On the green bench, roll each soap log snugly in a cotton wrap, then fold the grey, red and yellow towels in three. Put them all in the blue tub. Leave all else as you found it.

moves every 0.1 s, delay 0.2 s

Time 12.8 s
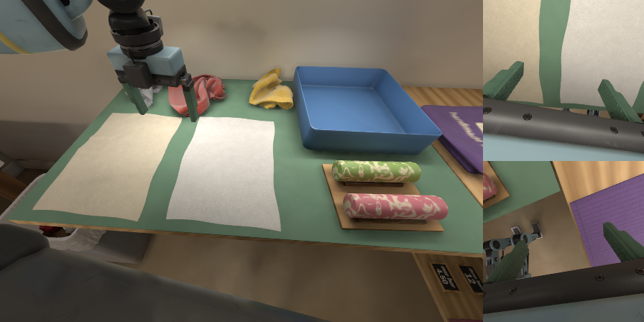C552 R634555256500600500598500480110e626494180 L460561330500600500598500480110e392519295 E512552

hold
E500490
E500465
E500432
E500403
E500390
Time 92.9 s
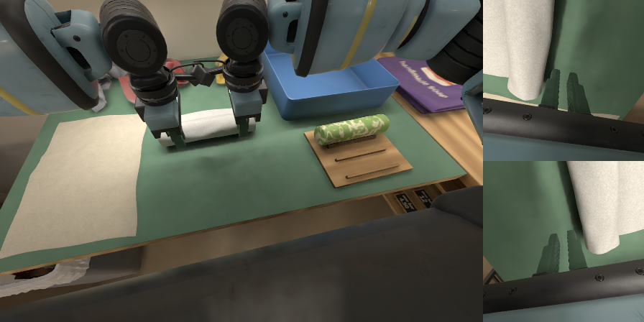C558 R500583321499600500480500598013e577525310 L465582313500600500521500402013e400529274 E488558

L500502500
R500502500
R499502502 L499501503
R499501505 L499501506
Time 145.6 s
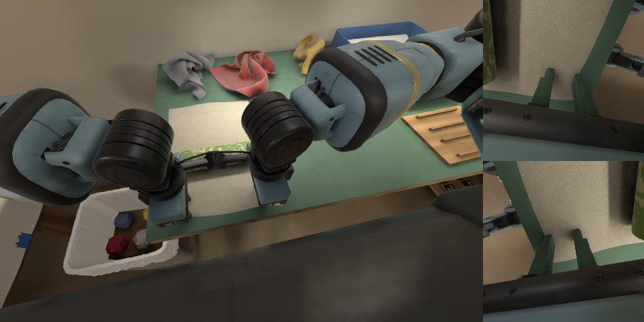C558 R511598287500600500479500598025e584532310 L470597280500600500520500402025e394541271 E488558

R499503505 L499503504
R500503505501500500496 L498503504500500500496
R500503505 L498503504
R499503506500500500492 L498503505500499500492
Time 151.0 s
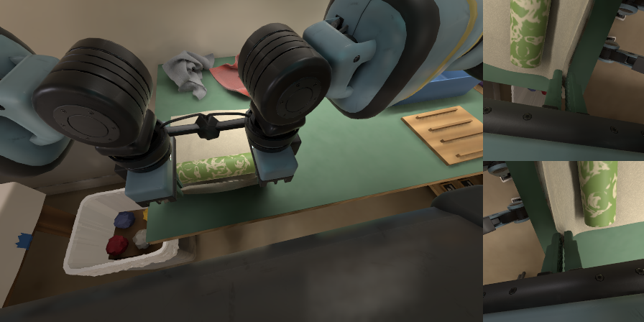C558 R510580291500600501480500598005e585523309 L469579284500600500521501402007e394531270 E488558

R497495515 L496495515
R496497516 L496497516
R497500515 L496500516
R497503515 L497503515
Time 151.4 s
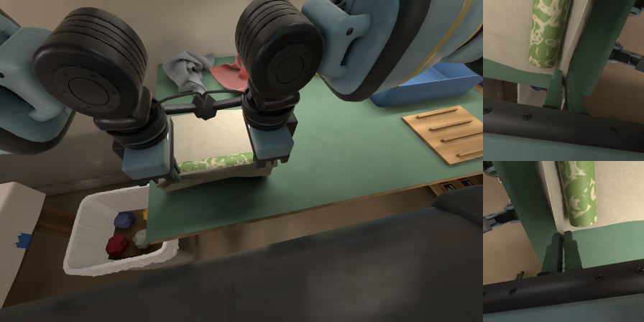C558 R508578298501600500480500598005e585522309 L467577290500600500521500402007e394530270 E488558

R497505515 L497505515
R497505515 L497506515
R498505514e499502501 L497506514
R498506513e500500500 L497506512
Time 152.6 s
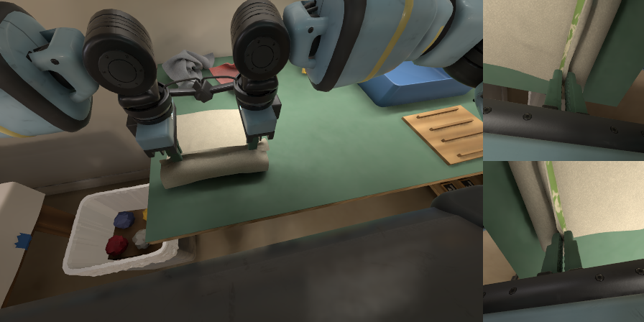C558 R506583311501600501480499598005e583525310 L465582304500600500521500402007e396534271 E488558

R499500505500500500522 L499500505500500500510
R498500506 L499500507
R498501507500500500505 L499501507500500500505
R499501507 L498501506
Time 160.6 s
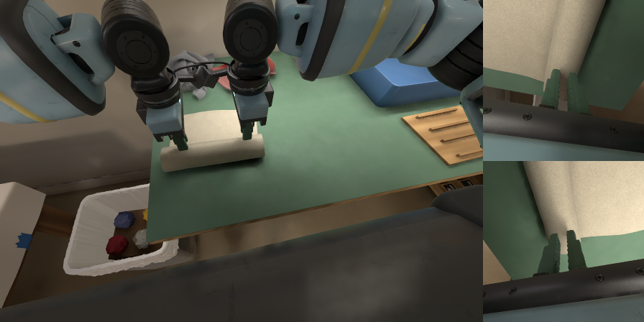C558 R503582316500600500480500598012e580527310 L468581309500600501521501402012e400535274 E488558

R501507497 L501507496
L500506499
hold
R500500500 L500500500
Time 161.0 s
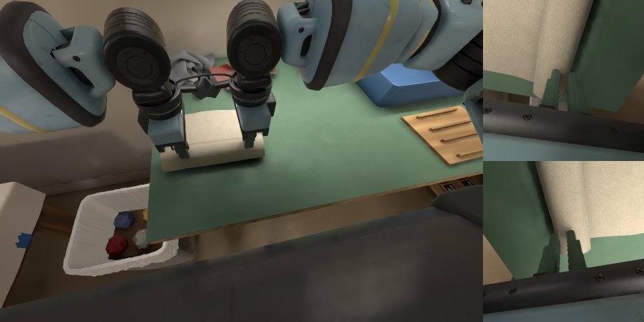C558 R503584313500600500480500598012e581527310 L468583307500600501521501402012e399536274 E488558

Le500497500
hold
hold
hold
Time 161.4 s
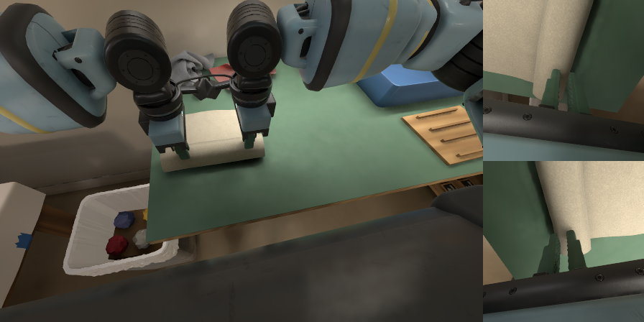C558 R503584313500600500480500598012e581527310 L468583307500600500521501402012e399535274 E488558

R500501500
L500501500
R500501500 L500502500
R500501501
R500502503 L499501502
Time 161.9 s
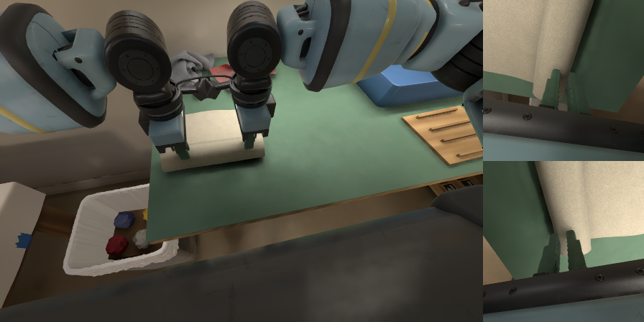C558 R503585313500600500480500598012e581528310 L468583307500600500521501402012e399535274 E488558

R499502505 L499501505
R498501508 L499502509
R498502510 L498502511
R498502511 L497502511
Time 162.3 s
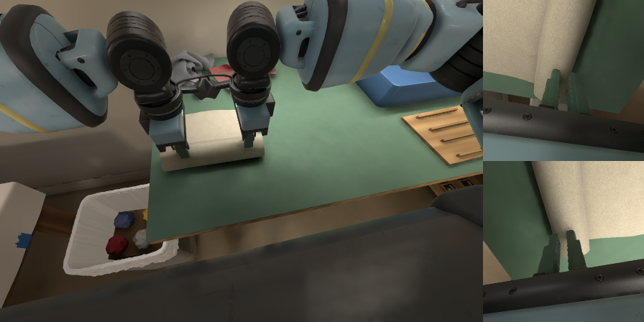C558 R503585315500600500480500598012e581528311 L468584309500600501521501402012e399536274 E488558

R497501512 L497502512
R497501512 L498502512
R497502512 L498502512
R498502512 L497501512
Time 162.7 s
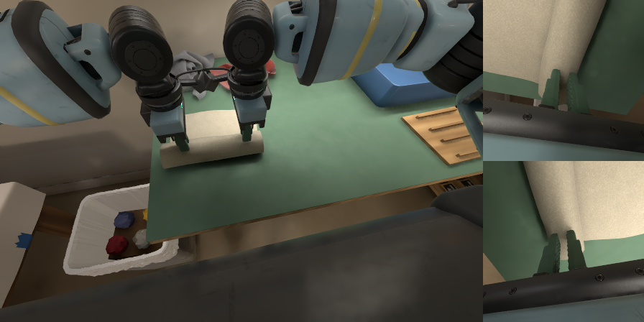C558 R502585320500600500480500598012e579529311 L467584314500600500521500402012e401536275 E488558

R498502512 L497502512
R497502512 L497502512
R497502512 L497502512
R497502512 L497502513
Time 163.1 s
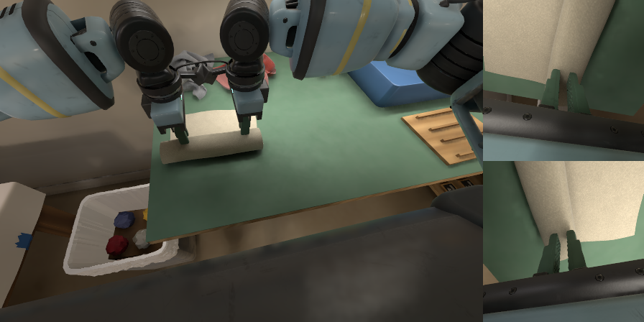C558 R501585325500600500480500598012e577529311 L466583319500600500521500402012e402536276 E488558

R497502512 L497502513
R498502512 L497502512
R498502512 L497502512
R497502511 L498502511
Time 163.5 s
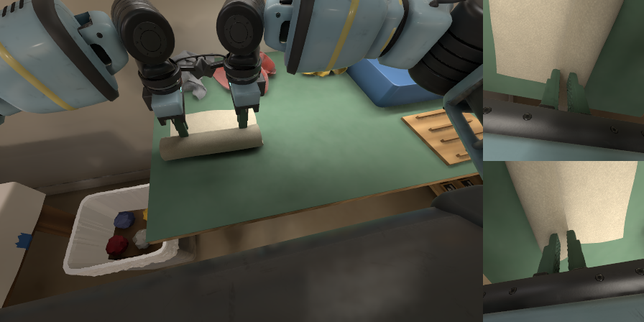C558 R500585331500600500480500598012e575530312 L464583324500600500521500402012e404536277 E488558

R497501510 L498502510
R498501509 L498502509
R499502507 L499501507
hold
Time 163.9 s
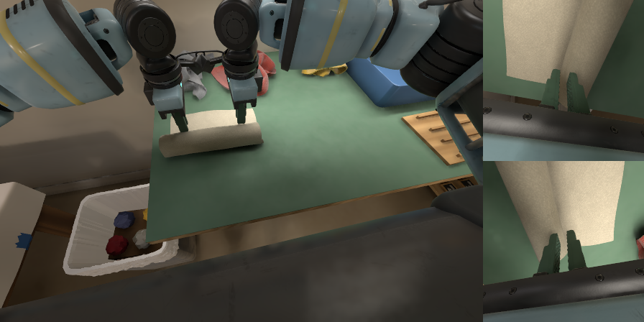C558 R499586335500600500480500598012e573531312 L463584328500600500521500402012e406536278 E488558

L500500501
R500500500
hold
hold
R500496500 L500496500
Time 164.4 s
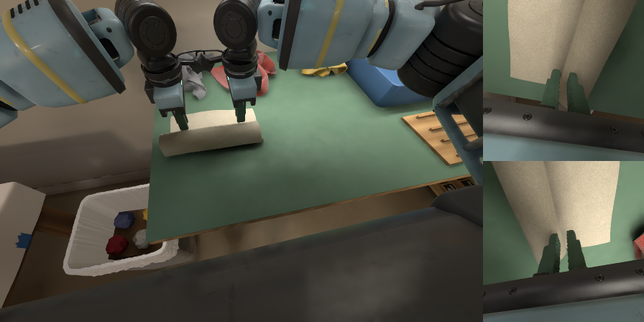C558 R499587336500600500480500598012e572531312 L463584329500600500521500402012e407537278 E488558

R500492499 L500493499
R501489497 L500490497
R501489494500499500500 L501491494
R503493490 L503494490
R504497486 L504497486499500500500
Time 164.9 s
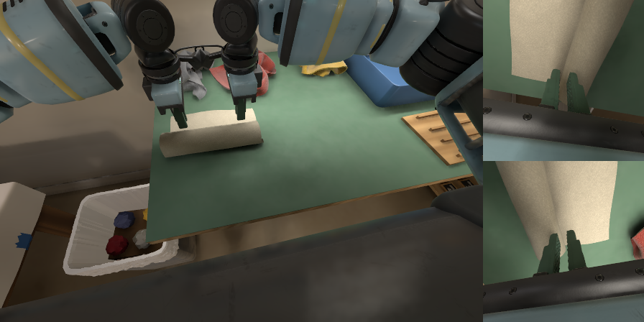C558 R499583335500600500480500598012e573529312 L463581329500600501521501402012e406535278 E488558

R504499484 L503499485
R504500483 L503500484
R504502484500500499500e506498499 L504502485
R504504486e505498499 L504504487
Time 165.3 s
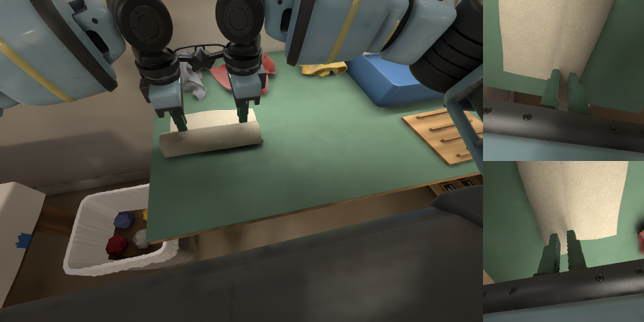C558 R500582329500600500479500598012e577529311 L465580323500600500521500402012e404535276 E488558

R503506491e505499499 L502506491
R501507496e502503500 L500507496
R500505499 L500505500
hold
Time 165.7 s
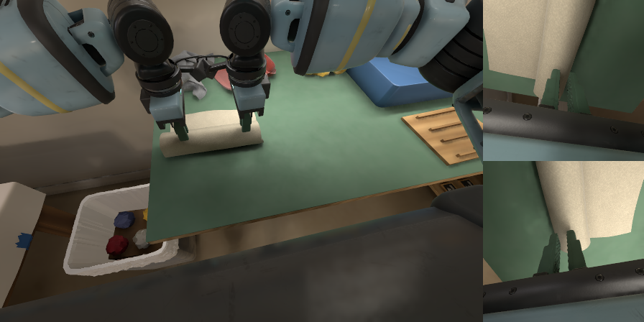C558 R502584324500600500479500598012e578529311 L466582318500600500521500402012e402537276 E488558

R500500500
hold
hold
L500501500
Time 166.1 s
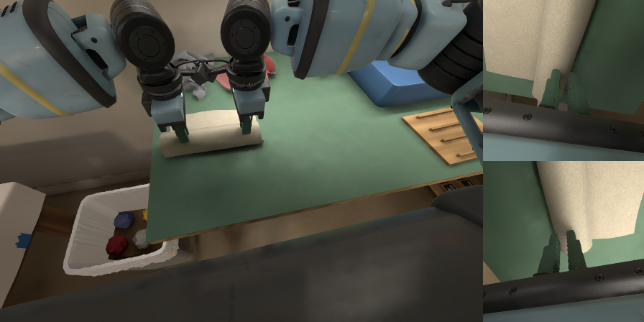C558 R502584324500600500479500598012e578529311 L466583318500600500521500402012e402537276 E488558

R500501500
R500502500 L500502500
R500502501 L500502500
R499502503 L499502502
R499501505 L499502505
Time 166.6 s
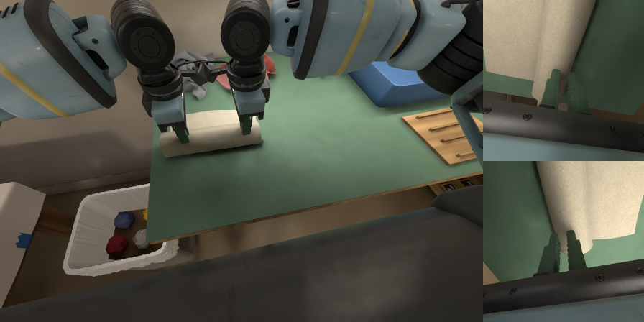C558 R502585324500600500479500598012e578529311 L466583318500600500521500402012e402537276 E488558

R498502508 L499502508
R498502510 L498502510
R498502511 L497502511
R497502512 L497502512
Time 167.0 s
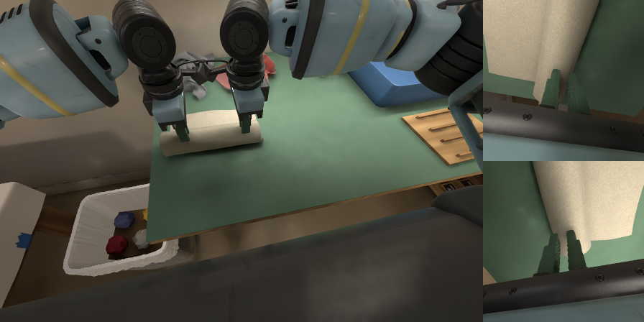C558 R501585327500600500479500598012e577530311 L466584321500600500521500402012e404537277 E488558

R497502512 L497502512
R498501512 L498502512
R498501511 L498502512
R497501512 L497501512
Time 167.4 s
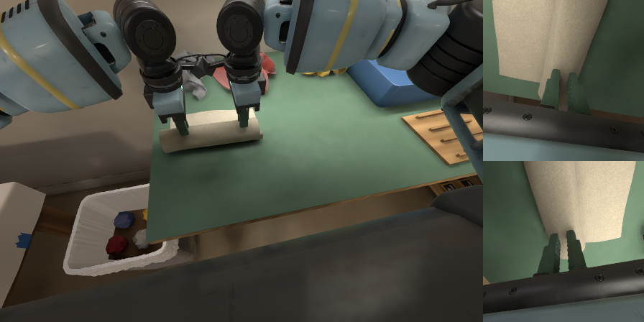C558 R500585332500600500479500598012e575530312 L465584325500600500521500402012e406537278 E488558

R497501512 L497502512
R497502512 L497502512
R498502512 L497502512
R498501512 L497502512
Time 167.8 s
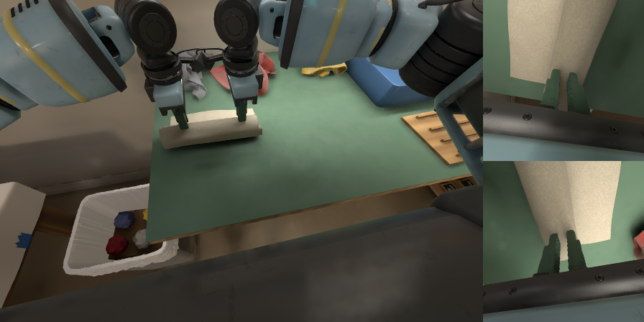C558 R499585337500600500479500598012e572531312 L464583331500600500521500402012e408537279 E488558

R497502512 L497502512
R497502512 L497502512
R498502511 L497502511
R498502510 L498503511
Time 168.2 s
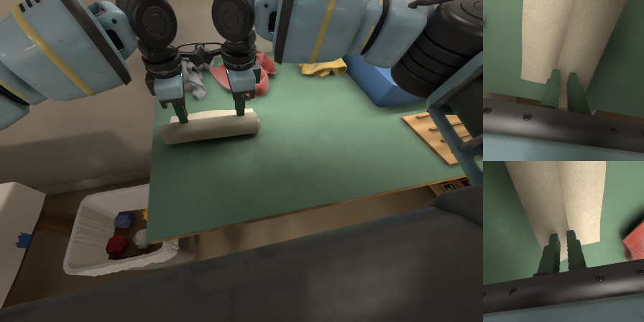C558 R498585342500600500479500598012e569531312 L462583336500600500521499402012e411537280 E488558

R498502509 L498502509
R498502507 L499501506
L499500504
hold
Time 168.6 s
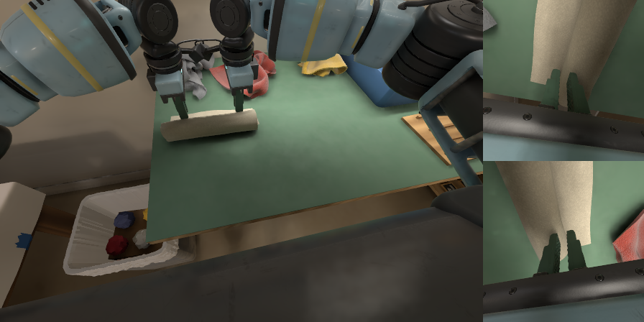C558 R497586346501600500479500598012e567532312 L461584340500600499521499402012e413537281 E488558

L500500500
hold
R500499500
R500495500 L500496500
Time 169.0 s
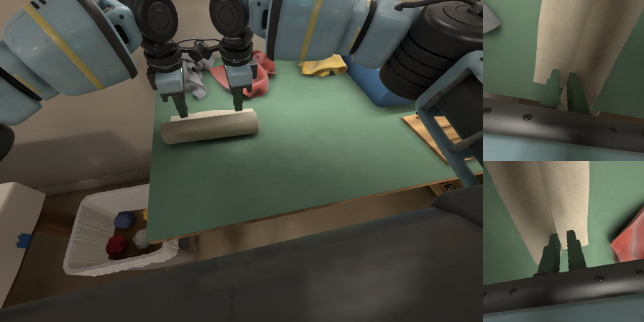C558 R497586346501600500479500598012e566532312 L461584340500600500521500402012e413537281 E488558

R500492500 L500492499
R501490497 L501490496
R502490493500500501500 L502490491
R503493488 L503493486
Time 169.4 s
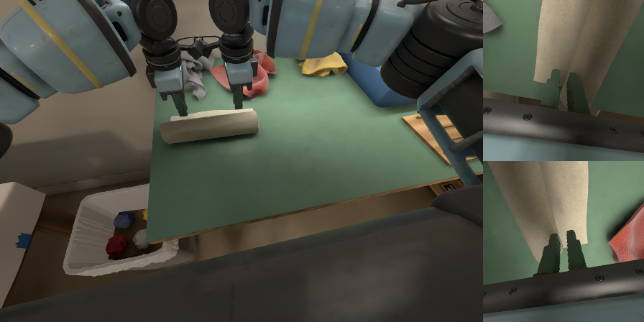C558 R497584346501600500479500598012e567531312 L462582340500600500521500402012e413536281 E488558

R504497484 L504497483
R504499482 L504500482500501500500
R504500482500501500500 L504501482
R504502483e509496499 L504502483500500500500
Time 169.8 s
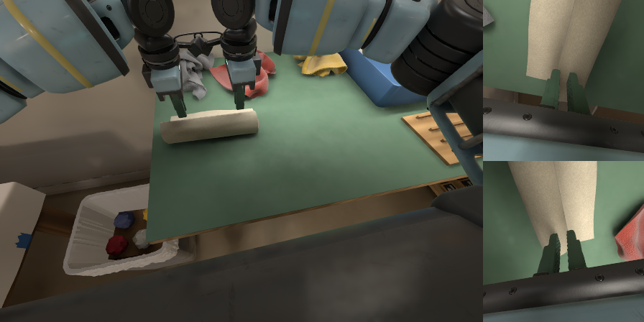C558 R498581340500600500479500598012e571530312 L463580334500600500521500402012e409536279 E488558

R504504484e508497499 L504503484
R503506490e505503500 L502505489
R501508495e502505500 L501508495e499501500
hold
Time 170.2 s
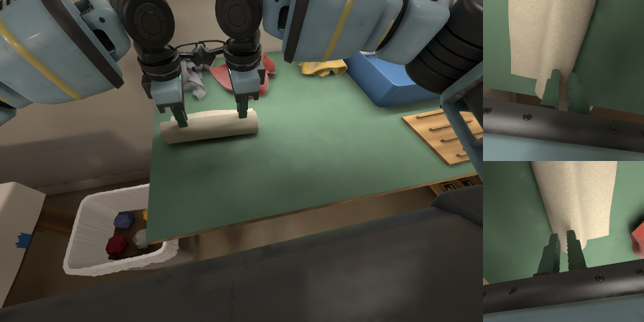C558 R500582333500600501480499598012e575530312 L465581327500600501520501402012e406538278 E488558

R500501501
hold
hold
hold
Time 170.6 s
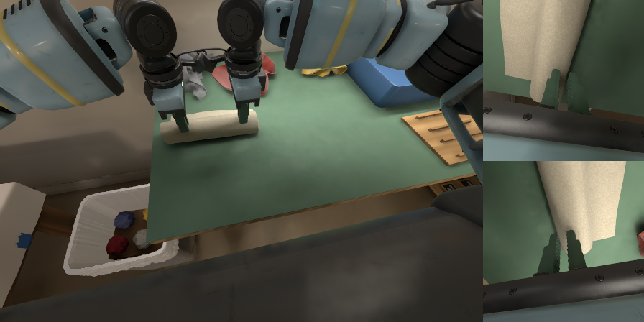C558 R500584333500600500480500598012e575531312 L465583326500600500520500402012e406537278 E488558

R500501500 L500501500
L500502500
R500502500 L500502500
L500502500
R500502502 L500501503
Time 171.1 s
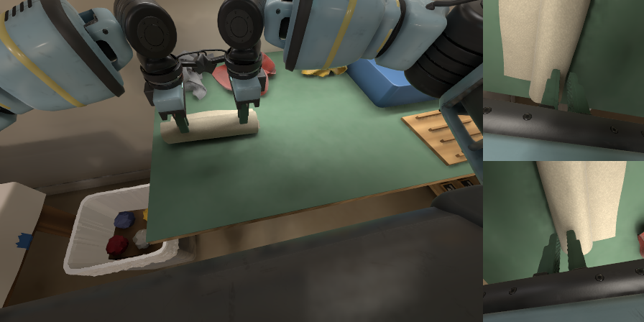C558 R500585333500600500480500598012e575531312 L465583326500600500520500402012e406538278 E488558

R499501505 L499501506
R498501509 L498501508
R497501511 L498502510
R497502512 L498502512
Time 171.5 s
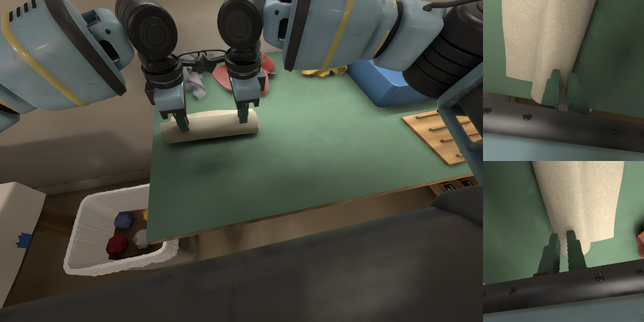C558 R500585335500600500480500598012e574532312 L464584328500600500520500402012e407538278 E488558

R498502512 L498502512
R498503512 L497502512
R497503512 L497502512
R497502512 L498502512
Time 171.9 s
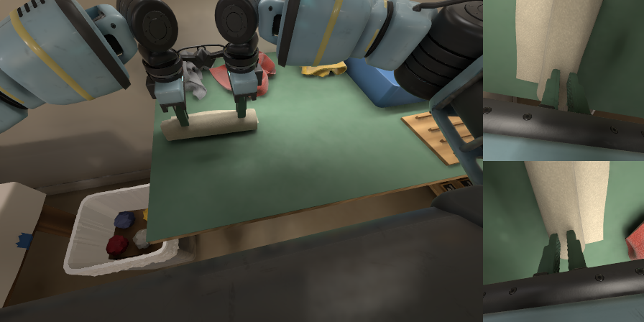C558 R499586340499600500480500598012e571532312 L463584333500600500520500402012e409538279 E488558

R498502512 L497502513
R498502513 L497502513
R498502513 L497502513
R498502512 L497502513
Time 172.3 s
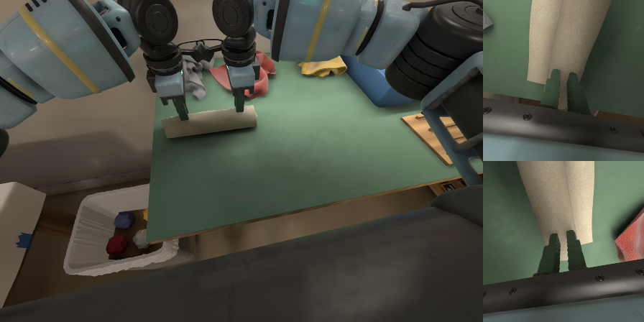C558 R498585346499600500480500598012e568532312 L462583339500600500520500402012e412538281 E488558

R497502512 L497502513
R497502513 L497503512
R498503513 L497503512
R498503512 L497503512
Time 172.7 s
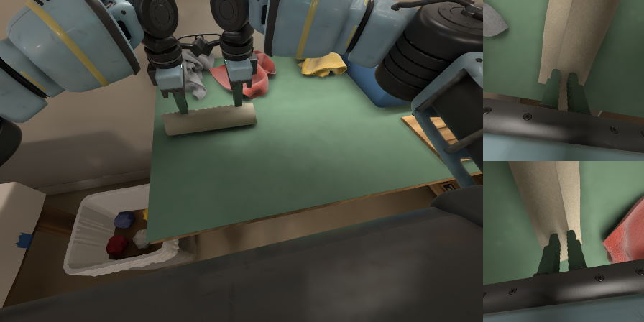C558 R496585351500600500480500598012e564533312 L461583344500600500520500402012e416537282 E488558

R498502511 L497503512
R498502509 L498503510
R498502507 L499502507
L499502503
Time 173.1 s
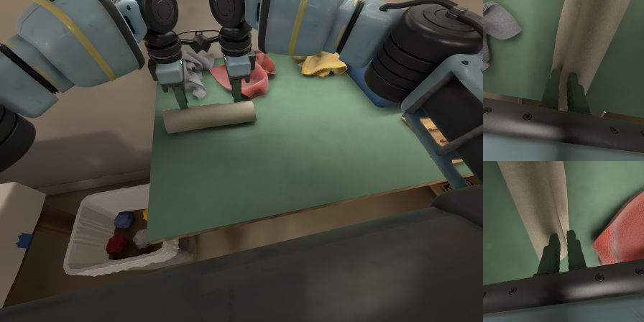C558 R496586355500600500480500598012e560533312 L460584349500600500520500402012e421537283 E488558

hold
hold
hold
R500496500 L500496500
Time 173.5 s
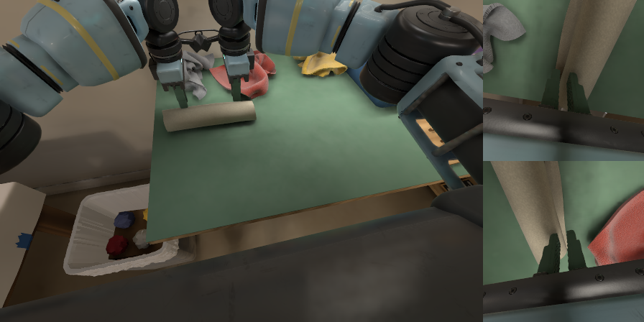C558 R495586356500600500480500598012e559534312 L460584349500600500520500402012e421537283 E488558

R500492500 L500492500
R500489498502500501500 L500490499502500501500
R501490496505500501500 L501491496505500501500
R502493491506500501500 L502494491507500501500
R502497486506500501500 L503497486507499501500
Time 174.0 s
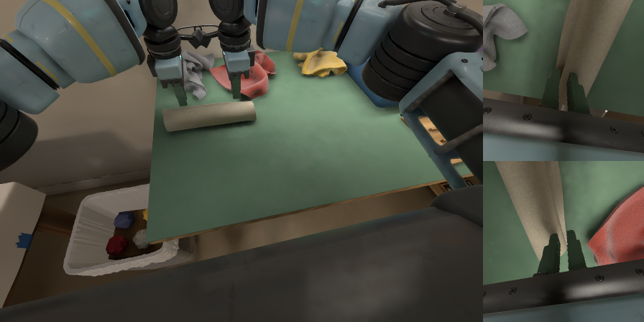C558 R496583356499600503480497598012e562532312 L460581349499600502520503402012e419536283 E488558

R503499484505500501500 L503499484505499501500
R504501484504500501500 L503500484503500501500
R504503484 L503503484
R503505484 L503505485
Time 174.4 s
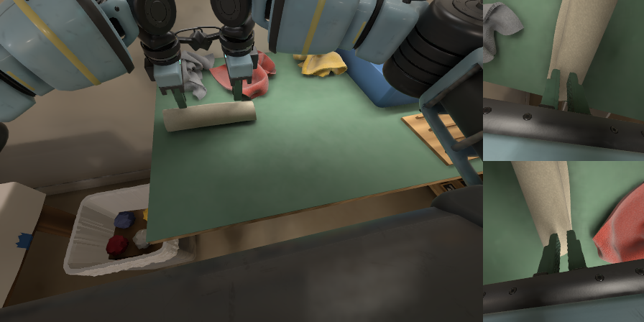C558 R497582350497599511480488597012e570531312 L461580343497599512521512403012e411536280 E488558

R502507490e504500500 L502507491
R500508496 L501508496
R500505500
R500503500 L500502500
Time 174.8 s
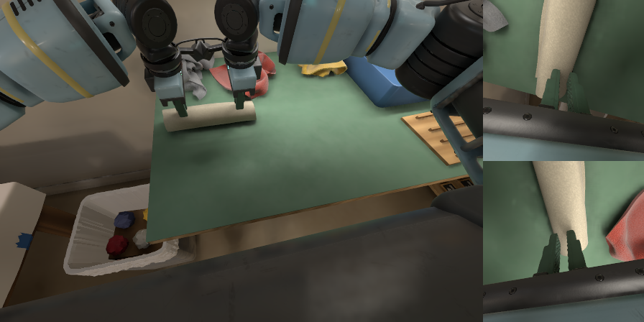C558 R498584344497599512480487597012e573532312 L462582338497599512521513403012e408538279 E488558

hold
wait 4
R500501500 L500501500
R500502500 L500502500
R500502501 L500502501
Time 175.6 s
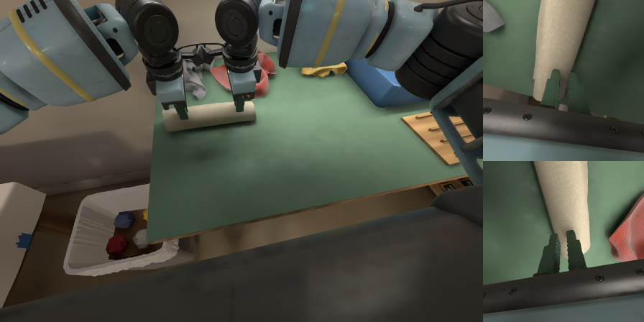C558 R498585344497599512480488597012e572532312 L462583338497599512520512403012e408539279 E488558

R500501503 L499501503
R499501506 L499501506
R498501509 L499501509
R498501511 L498501511
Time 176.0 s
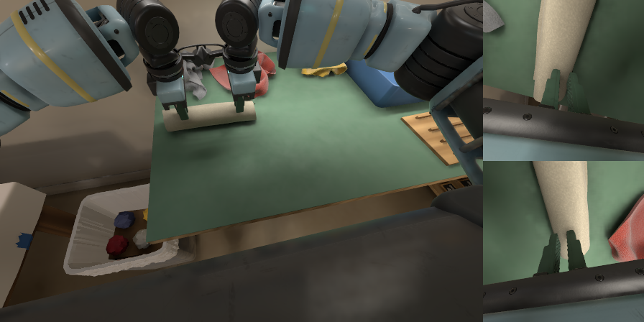C558 R498586345497599512480488597012e572532312 L462584339497599512520512403012e409539279 E488558

R497501512 L497501512
R497501512 L497501512
R498500512 L497500512
R498500513 L497500513
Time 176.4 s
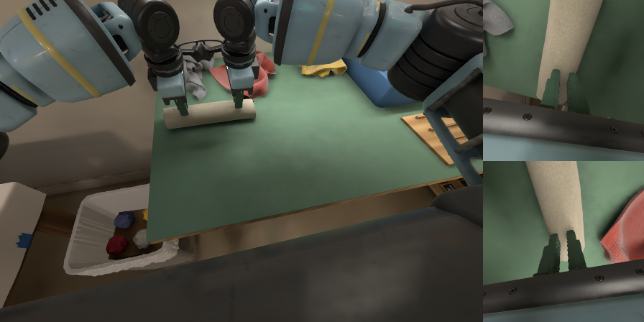C558 R496586350497599512480488597012e569533312 L461584344497599512520512403012e412539280 E488558

R497501513 L497500513
R497501513 L497500513
R497500512 L497500513
R498500512 L497501513
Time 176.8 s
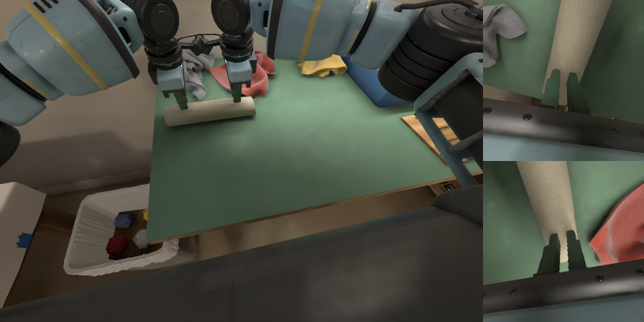C558 R495585355497599512480488597012e565533312 L460583349497599512520512403012e416538282 E488558

R497501512 L497500512
R497500513 L497501512
R497500513 L497501513
R497501512 L497501513
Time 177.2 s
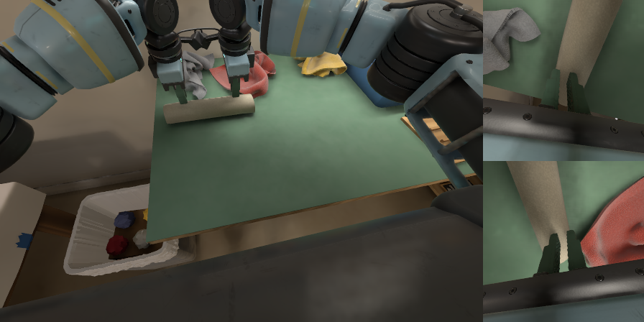C558 R494585361497599512480488597012e560533312 L459583354497599512520512403012e420538283 E488558

R497502512 L498501512
R498502511 L498501511
R498503510 L498501509
R498503507 L498502507
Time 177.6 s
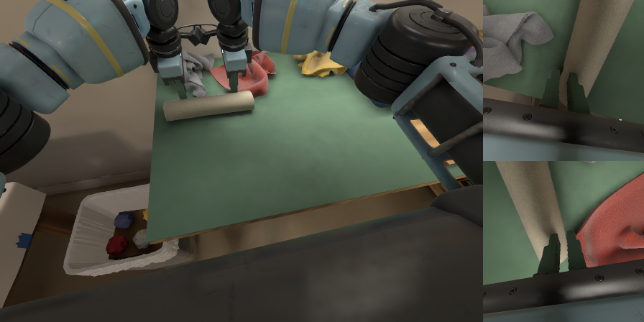C558 R493586366497599512480488597012e555534312 L458583359497599512520512403012e426537284 E488558

R499502504
hold
hold
hold
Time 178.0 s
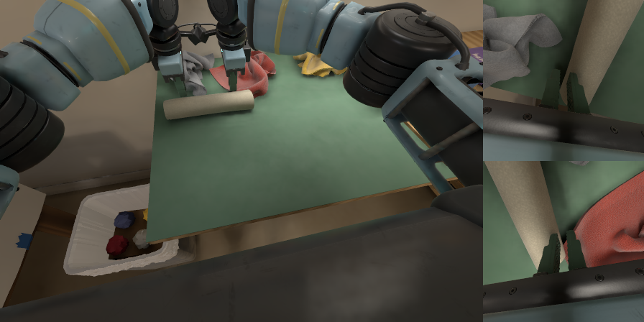C558 R493587369497599512480488597012e553535311 L457584362497599512520512403012e428537285 E488558

hold
hold
R500496500 L500494500
R500493499 L501488499
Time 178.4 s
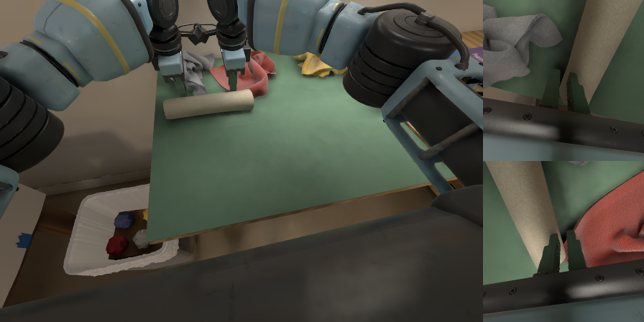C558 R493587369497599512480488597012e553535311 L457584362497599512520512403012e428537285 E488558

R500491499 L501484497
R501491498500500500505 L500482494499500500508
R500492497501499500500 L496483488
R500493496502499500510 L491485482499500500508
